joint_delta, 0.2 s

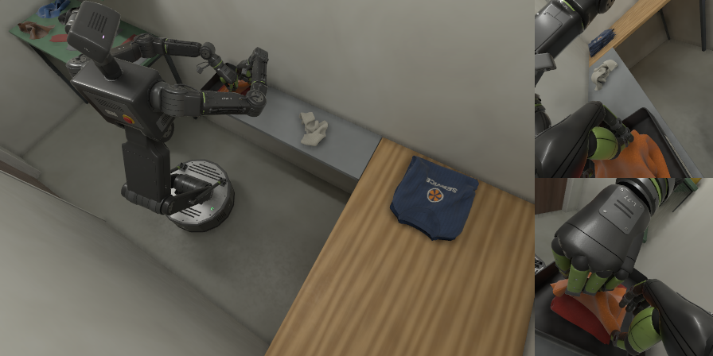R joints 54 48 -55 77 98 -69 -60, 522 -242 98, 1 3 -100, 24 97 3, 38, tips 15 20 124, 21 73 125, 4 73 125, -13 73 122, -28 75 109. L joints 74 -5 -90 68 92 -52 -31, 415 -207 107, 0 0 -100, 14 99 0, 0, tips 13 -48 122, 22 -48 125, 1 -52 126, -13 -47 122, -28 -49 110. Torso joints 444. Base. Camera -444 -830 1170, 38 20 -90, 38 -92 -4

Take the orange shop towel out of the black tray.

R487501506497507510485501t500499500i500501500m500500500r500500500l501500500 Lt506471483i496518491m504512494r500500500l500500500 B500500500
